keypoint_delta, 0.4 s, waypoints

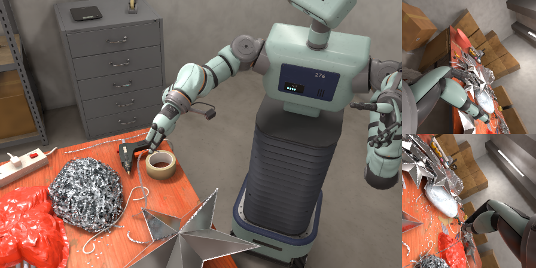R -105 541 621, -43 86 -26, -35 -43 -83, 0, tips 12 35 105, 14 42 105, 5 37 58. L 375 446 616, -96 -4 -28, -26 -32 91, 81, tips 13 10 103, 18 -89 104, 3 -89 105. Camera 825, 1 62 78, 100 -2 0

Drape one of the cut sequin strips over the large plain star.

R545545467534511494525508488t501508498i501493497m500500501 L500500500
